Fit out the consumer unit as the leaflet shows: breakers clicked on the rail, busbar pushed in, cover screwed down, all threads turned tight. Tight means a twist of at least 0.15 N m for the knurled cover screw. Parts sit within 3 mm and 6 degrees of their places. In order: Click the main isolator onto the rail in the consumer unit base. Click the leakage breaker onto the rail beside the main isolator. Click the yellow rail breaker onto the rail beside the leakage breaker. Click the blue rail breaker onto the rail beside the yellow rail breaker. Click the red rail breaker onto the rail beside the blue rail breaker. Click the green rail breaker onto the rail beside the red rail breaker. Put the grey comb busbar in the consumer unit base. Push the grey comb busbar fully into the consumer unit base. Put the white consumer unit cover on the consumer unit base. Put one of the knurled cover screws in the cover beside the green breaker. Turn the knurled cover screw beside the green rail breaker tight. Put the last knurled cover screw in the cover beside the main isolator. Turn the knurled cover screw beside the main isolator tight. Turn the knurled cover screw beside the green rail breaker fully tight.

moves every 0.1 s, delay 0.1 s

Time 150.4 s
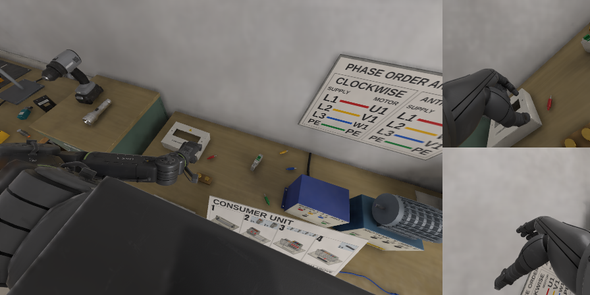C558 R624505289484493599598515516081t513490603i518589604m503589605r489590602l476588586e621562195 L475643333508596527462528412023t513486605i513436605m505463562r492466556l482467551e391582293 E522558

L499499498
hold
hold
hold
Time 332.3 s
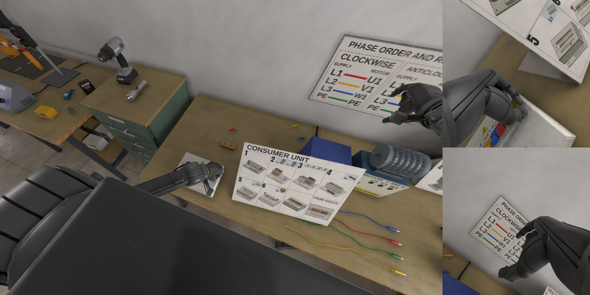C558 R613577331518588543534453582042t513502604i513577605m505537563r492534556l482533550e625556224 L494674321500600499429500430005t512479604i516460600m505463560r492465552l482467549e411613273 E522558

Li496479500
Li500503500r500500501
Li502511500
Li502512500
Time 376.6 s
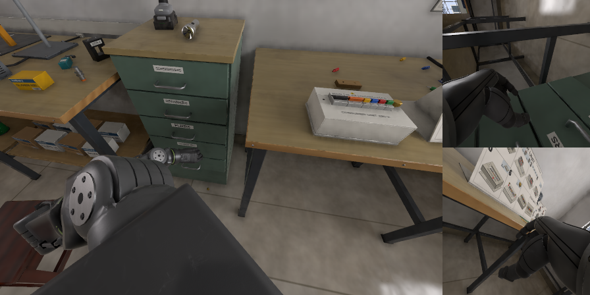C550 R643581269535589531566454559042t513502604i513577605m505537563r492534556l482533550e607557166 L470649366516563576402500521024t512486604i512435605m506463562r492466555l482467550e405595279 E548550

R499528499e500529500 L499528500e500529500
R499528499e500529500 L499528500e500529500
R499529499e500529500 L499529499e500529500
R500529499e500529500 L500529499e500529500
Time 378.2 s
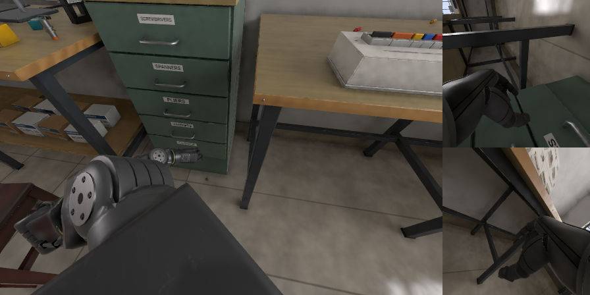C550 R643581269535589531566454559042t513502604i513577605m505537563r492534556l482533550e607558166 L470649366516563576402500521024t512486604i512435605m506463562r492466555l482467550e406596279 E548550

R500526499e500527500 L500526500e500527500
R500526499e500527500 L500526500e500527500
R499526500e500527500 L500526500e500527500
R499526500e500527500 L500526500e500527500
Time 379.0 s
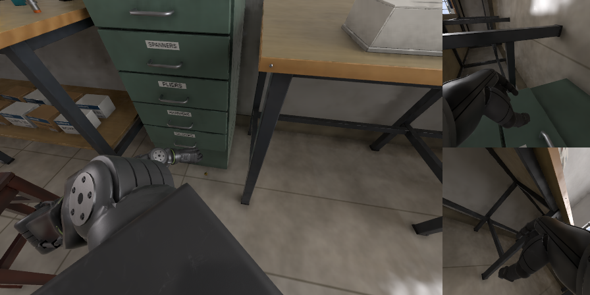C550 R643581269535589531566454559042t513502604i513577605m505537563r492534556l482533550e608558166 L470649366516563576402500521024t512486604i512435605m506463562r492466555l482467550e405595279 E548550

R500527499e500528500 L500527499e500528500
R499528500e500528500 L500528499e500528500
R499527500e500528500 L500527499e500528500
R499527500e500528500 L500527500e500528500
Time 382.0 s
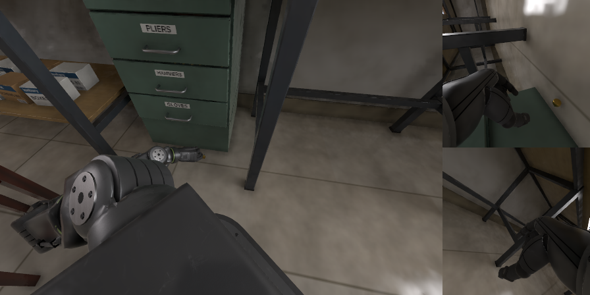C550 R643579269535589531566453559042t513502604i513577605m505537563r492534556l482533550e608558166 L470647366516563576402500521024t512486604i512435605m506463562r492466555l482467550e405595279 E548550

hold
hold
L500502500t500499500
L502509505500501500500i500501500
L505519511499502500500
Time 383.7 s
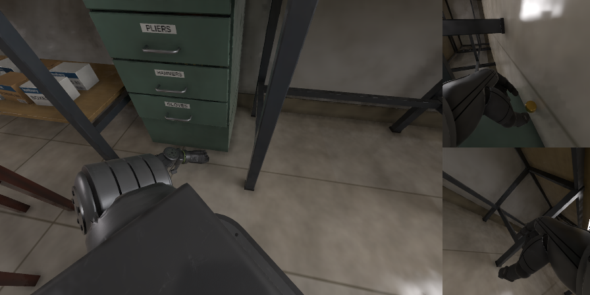C550 R643579269535589531566454559042t513502604i513577605m505537563r492534556l482533550e608558166 L476669378521565573404500527023t512485604i512436605m506463562r492466555l482467550e421610291 E548550

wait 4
L501500501
hold
hold
L500499500
hold
hold
L500500500
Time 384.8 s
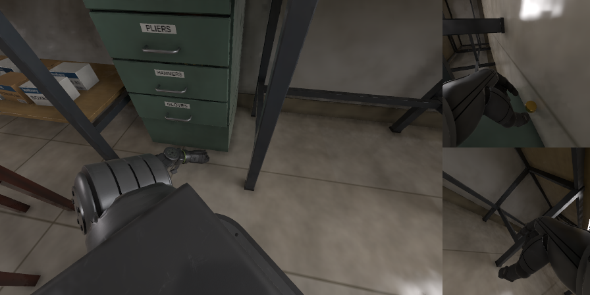C550 R643579269535589531566454559042t513502604i513577605m505537563r492534556l482533550e608558166 L476669379520565573404500527023t512485604i512436605m506463562r492466555l482467550e421610292 E548550

L500502501
L500504502
L499505502
L499505503
L499505503
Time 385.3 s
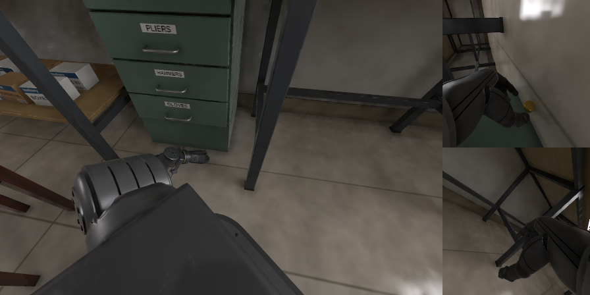C550 R643579269535589531566454559042t513502604i513577605m505537563r492534556l482533550e608558166 L476670379521565573404500527023t512485604i512436605m506463562r492466555l482467550e422611292 E548550

L500506503
L500506503500501500500
L500506503
L499506503
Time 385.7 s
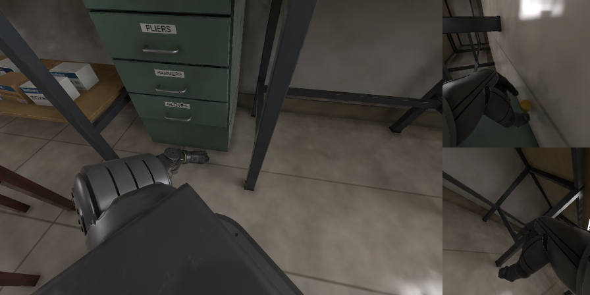C550 R643579269535589531566454559042t513502604i513577605m505537563r492534556l482533550e608558166 L476672380521565573404500527023t512485604i512436605m506463562r492466555l482467550e423612293 E548550

L500506503
hold
L500502501
hold
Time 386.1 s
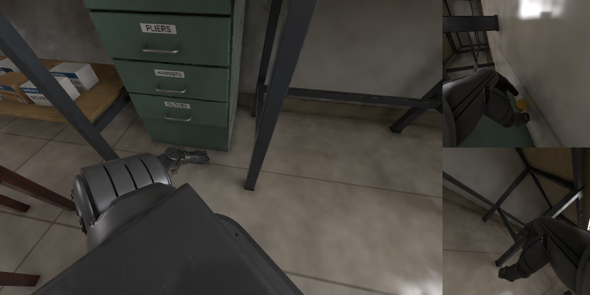C550 R643579269535589531566454559042t513502604i513577605m505537563r492534556l482533550e608558166 L476674381521565573404500528023t512485604i512436605m506463562r492466555l482467550e425613294 E548550

hold
hold
Lt500495500i500505500
hold
hold
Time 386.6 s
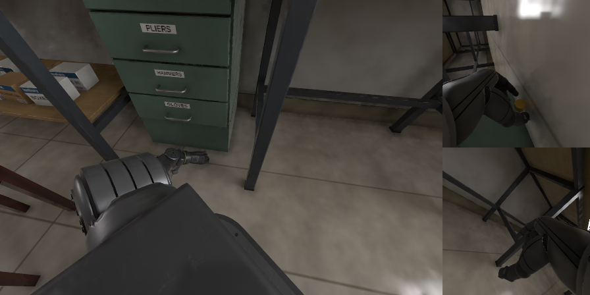C550 R643579269535589531566454559042t513502604i513577605m505537563r492534556l482533550e608558166 L476674381521565573404500528020t512483604i512438605m506463562r492466555l482467550e425613294 E548550

Lt500496500i500504500
Lt500496500i500504500
Lt500496500i500504500
Lt500496500i500504500
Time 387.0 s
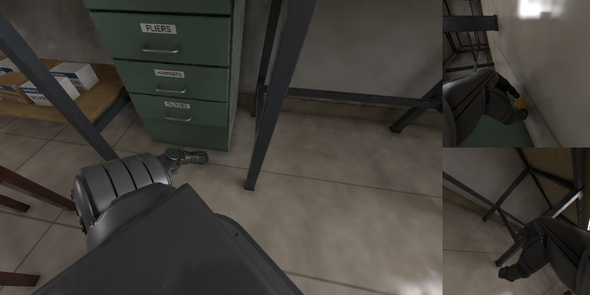C550 R643579269535589531566454559042t513502604i513577605m505537563r492534556l482533550e608558166 L476674381521565573404500528012t512478604i512443605m506463562r492466555l482467550e425613294 E548550

Lt500496500i500504500
Lt500496500i500505500
Lt500499500i500501500
Lt501495498i501505498m500500499
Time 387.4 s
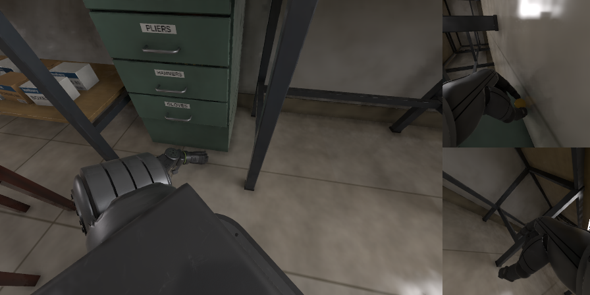C550 R643579269535589531566454559042t513502604i513577605m505537563r492534556l482533550e608558166 L476674381521565573404500528008t512476605i513446606m506463562r492466555l482467550e425613294 E548550

Lt501490497i501509497m500500497r500500498l501500498
Lt501489497i501510497
Lm500500497r500500497
Lm500500497l500500498
Lr500500498
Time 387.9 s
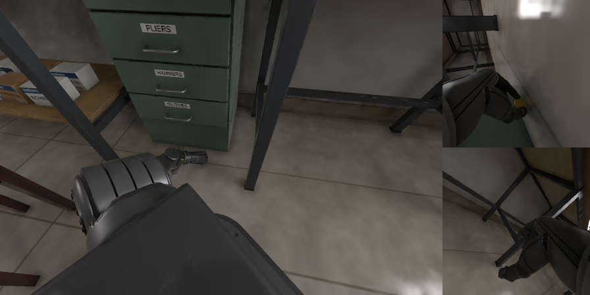C550 R643579269535589531566454559042t513502604i513577605m505537563r492534556l482533550e608558166 L476674381521565573404500528007t513475604i513447605m506463559r492466553l483467548e425613294 E548550

Lm500500497r500500498l500500498
hold
Lm500500498r500500498l501499498
L500496500m500500498r500500498
L500489500
L500483500i502509497m500499498r500499498l500500498e487490502
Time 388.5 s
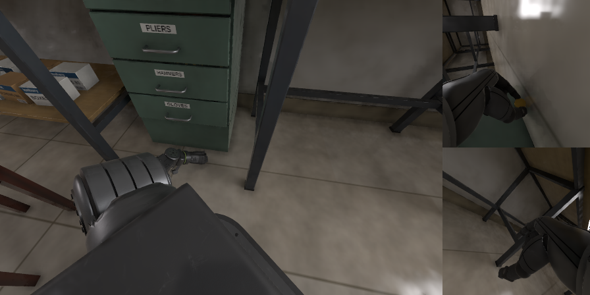C550 R643579269535589531566454559042t513502604i513577605m505537563r492534556l482533550e608558166 L476674381521566573404500528007t513475604i513447605m506463554r492466549l483466545e425613294 E548550

L500479500
L499476497
L498471491
L497465485r499499499l500499500
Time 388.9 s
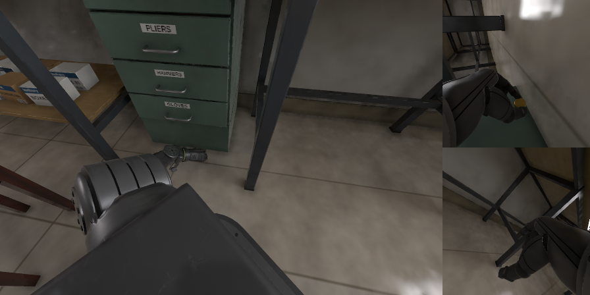C550 R643579269535589531566454559042t513502604i513577605m505537563r492534556l482533550e608558166 L476667380521566573404500528007t513475604i514447605m506462553r492465548l482466543e421609294 E548550

L496458478
L496453474
L495450471
L495452471e470467481
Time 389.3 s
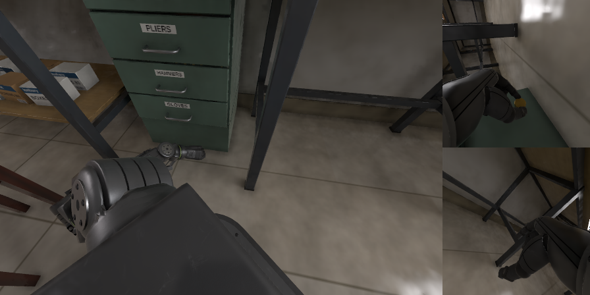C550 R643579269535589531566454559042t513502604i513577605m505537563r492534556l482533550e608558166 L474655374521566572404500528007t513475604i514447605m506462553r491465547l482465543e412602289 E548550

L496457474e476472481
L497467480e485483483
L498479488e493492488
Le498499493
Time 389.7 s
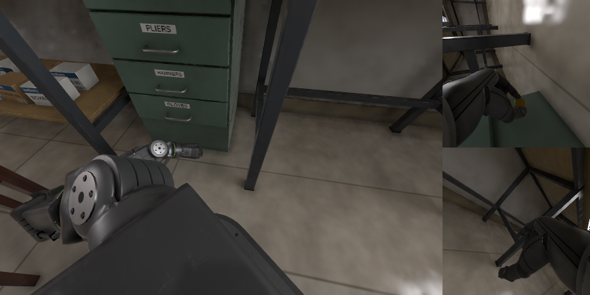C550 R643579269535589531566454559042t513502604i513577605m505537563r492534556l482533550e608558166 L473642366521566572404500528007t513475604i514447605m506462553r491465547l482465543e403593284 E548550

hold
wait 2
R500499499
R500497499 L500498500
R500495499e500494500 L500495500e500495500
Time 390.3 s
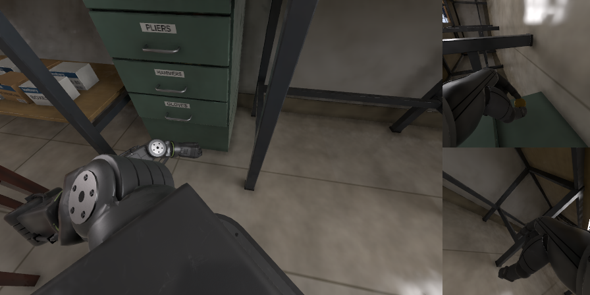C550 R643579269535589531566454559042t513502604i513577605m505537563r492534556l482533550e608558166 L473640365521566572404500528007t513475604i514447605m506462553r491465547l482465543e403592282 E548550

R500491500e500490500 L500491500e500491500
R500486500e500485500 L500486500e501486500
R500482500e500482500 L500482500t502490497r500499500e501482500
R500477500e500478500 L500478500e500478500
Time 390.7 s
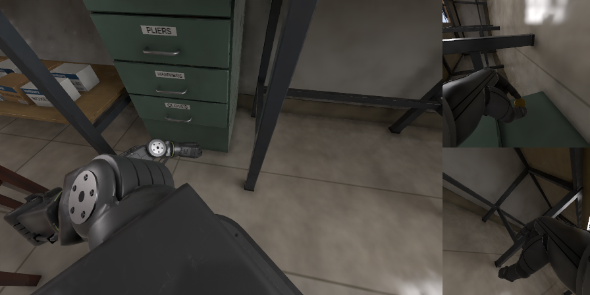C550 R643579269535589531566454559042t513502604i513577605m505537563r492534556l482533550e608558166 L473640365521566572404500528007t513475604i514447605m506462553r491465547l482465543e403592282 E548550

R499474500e500475500 L500474500e500475500
R499469499e500472500 L500470500e499472500
R499466499e500470500 L500466500e498469500
R500466499e500470500 L500466499e498469500
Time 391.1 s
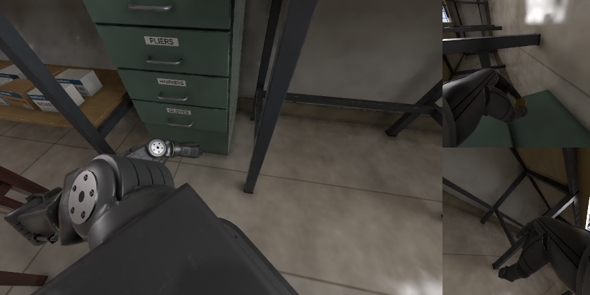C550 R643579269535589531566454559042t513502604i513577605m505537563r492534556l482533550e608558166 L473640365521566572404500528007t514474604i514447605m506462553r491464547l482465543e403592282 E548550

R500469500e500471500 L500468499e499471500
R500471500e500473500 L500471500e500472500
R500470500e500472500 L500471500e500472500
R500472500e500472500 L500472500e500472500
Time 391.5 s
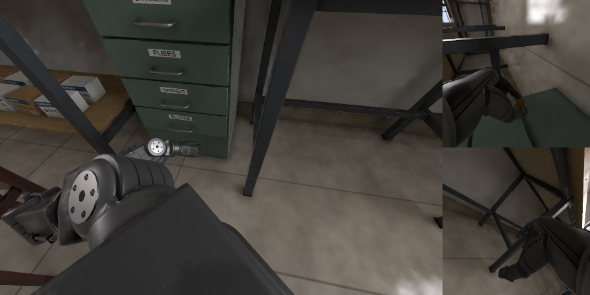C550 R643577269535589531566454559042t513502604i513577605m505537563r492534556l482533550e608558166 L473638365521566572404500528007t514474604i514447605m506462553r491464547l482465543e402591282 E548550

R500472499e500472500 L500471500e500472500
R500473499e500472500 L500472500e500472500
R499471499e500472500 L500471500e500472500
R499472500e500472500 L500472500e500472500
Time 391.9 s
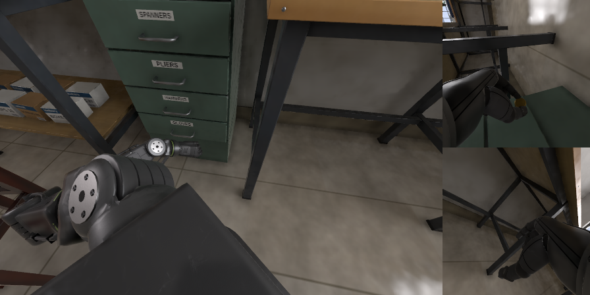C550 R643577269535589531566454559042t513502604i513577605m505537563r492534556l482533550e608558166 L473638365521566572404500528007t514474604i514447605m506462553r491464547l482465543e402591282 E548550

R499470500e500472500 L500471499e500472500
R500471500e500472500 L500471499e500472500
R500471499e500472500 L499471499e500472500
R500472499e500473500 L499472500e500473500
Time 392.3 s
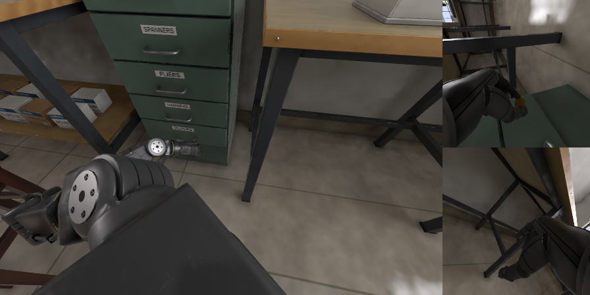C550 R643577269535589531566454559042t513502604i513577605m505537563r492534556l482533550e608558166 L473638365521566572404500528007t514474604i514447605m506462553r491464547l482465543e402591282 E548550

R500474499e500474500 L499474500e501474500
R499472500e500473500 L500472500e500473500
R499473500e500473500 L500473500e501473500
R499471500e500471500 L500471500e500472500
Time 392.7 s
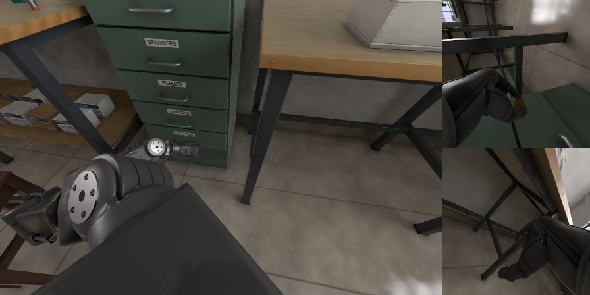C550 R643577269535589531566454559042t513502604i513577605m505537563r492534556l482533550e608558166 L473638365521566572404500528007t514474604i514447605m506462553r491464547l482465543e402591282 E548550

R500471499e500472500 L500472500e500472500
R500471499e500472500 L500471499e500472500
R500472499e500472500 L500472499e500472500
R500472499e500472500 L500472500e500472500
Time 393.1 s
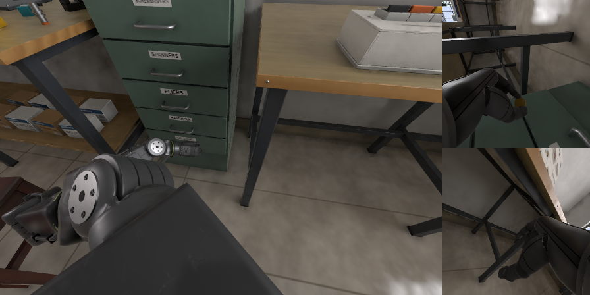C550 R643577269535589531566454559042t513502604i513577605m505537563r492534556l482533550e608557166 L473638365521566572404500528007t514474604i514447605m506462553r491464547l482465543e402590282 E548550

R500471500e500472500 L500471500e500472500
R499471500e500472500 L500471500e500472500
R499472500e500472500 L500472499e500472500
R499471499e500472500 L499472499e500472500
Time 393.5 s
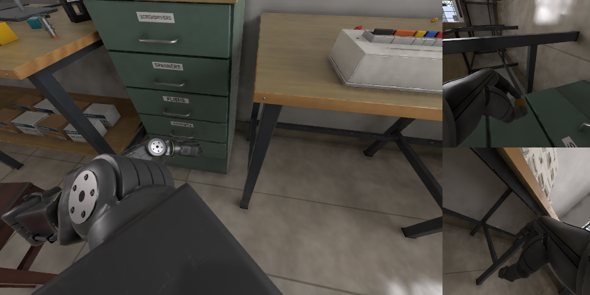C550 R643577269535589531566454559042t513502604i513577605m505537563r492534556l482533550e608558166 L473638365521566572404500528007t514474604i514447605m506462553r491464547l482465543e402591282 E548550

R500472499e500473500 L499472500e500473500
R500472499e500473500 L499472500e500473500
R500473499e500473500 L500473500e501474500
R499472500e500472500 L500472500e500472500
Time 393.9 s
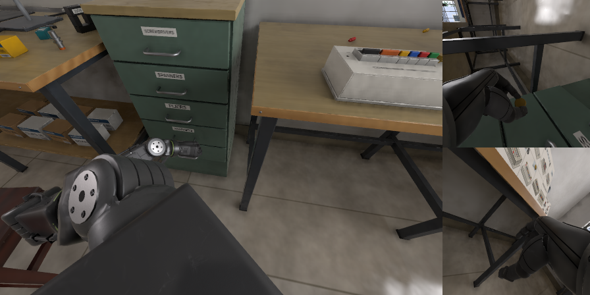C550 R643577269535589531566454559042t513502604i513577605m505537563r492534556l482533550e608558166 L473638365521566572404500528007t514474604i514447605m506462553r491464547l482465543e402591282 E548550

R499472500e500472500 L500472499e500472500
R499471500e500472500 L500471499e500472500
R500471499e500472500 L500471499t500490497e500472500
R500471499e500472500 L500472500e500472500
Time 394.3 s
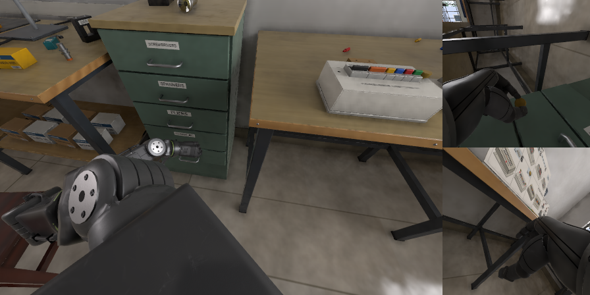C550 R643577269535589531566454559042t513502604i513577605m505537563r492534556l482533550e608557166 L473639365521566572404500528007t514474604i514447605m506462553r491464547l482465543e402590282 E548550

R500471499e500472500 L499471500e500472500
R499472499e500472500 L499472500e500472500
R499472499e500472500 L499472499e500472500
R499474499e500473500 L500474499e501473500
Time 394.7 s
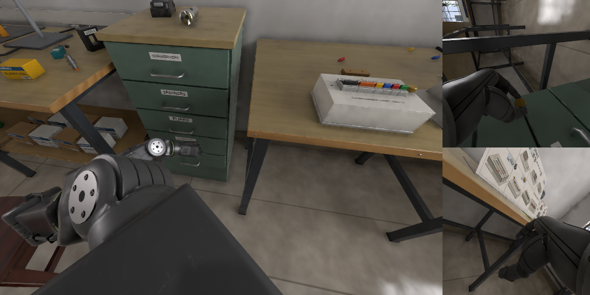C550 R643577269535589531566454559042t513502604i513577605m505537563r492534556l482533550e608558166 L473639365521566572404500528007t513474604i514447605m506462553r491464547l482465543e402591282 E548550

R500476499e500473500 L500476499e502474500
R500480500e500477500 L500480500e502478500
R500485500e500482500 L500484500e501483500
R499489500e500488500 L499489500e501489500
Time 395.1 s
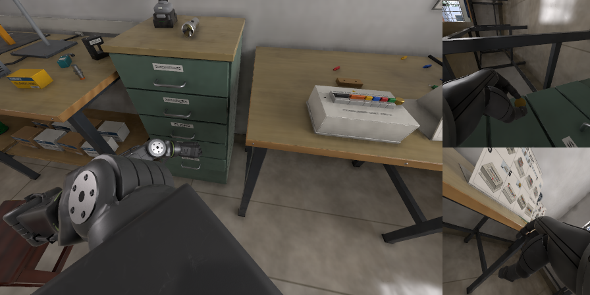C550 R643579269535589531566454559042t513502604i513577605m505537563r492534556l482533550e608558166 L473640365521566572404500528007t513474604i514447605m506462553r491464547l482465543e403592282 E548550

hold
hold
hold
hold
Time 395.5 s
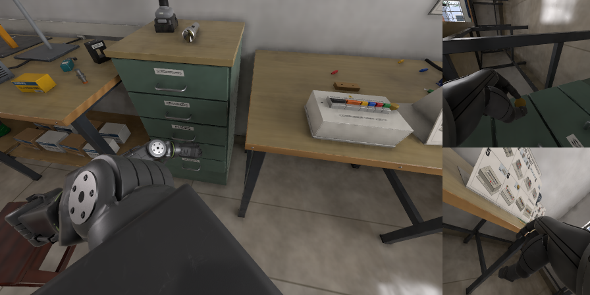C550 R643579269535589531566454559042t513502604i513577605m505537563r492534556l482533550e608558166 L473640365521566572404500528007t513474604i514447605m506462553r491464547l482465543e403593282 E548550

hold
R500497499 L500497499
R500494499e500495500 L500494499e500495500
R500490499e500491500 L500490499e500491500
R499486499e500486500 L500486500e500486500
R499482499e500482500 L500482500e500482500
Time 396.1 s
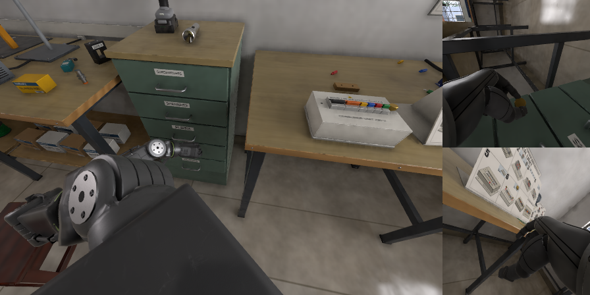C550 R643579269535589531566454559042t513502604i513577605m505537563r492534556l482533550e608558166 L473640365521566572404500528007t513474604i514447605m506462553r491464547l482465543e403592282 E548550

R499477499e500478500 L500478500e500478500
R499473499e500474500 L499473499e500474500
R499469499e500472500 L499469499e499471500
R500465499e500470500 L499465499e498469500
